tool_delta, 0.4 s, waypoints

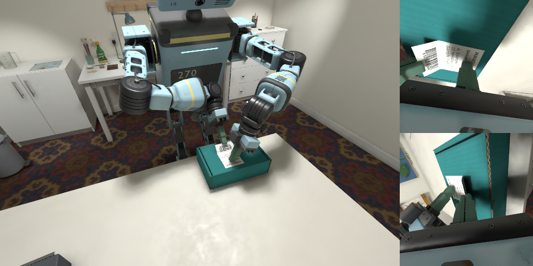R 84 484 562, 23 70 -68, -22 72 66, 0. L 110 500 481, -34 93 -13, 32 -1 -95, 0. Base. Camera 1391, -2 62 79, 100 2 0

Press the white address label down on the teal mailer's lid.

R500499500500500500518 L503500505500500500501 B500500500
